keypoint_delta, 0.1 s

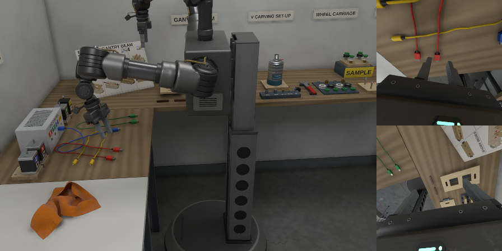R -254 464 1925, 0 100 0, 2 0 100, 110. L -372 705 1326, 30 95 -7, 39 -6 92, 37. Base. Camera 1628, -1 45 89, 100 3 0

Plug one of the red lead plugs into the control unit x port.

R500500500 L507505492503497503523492497 B500500500
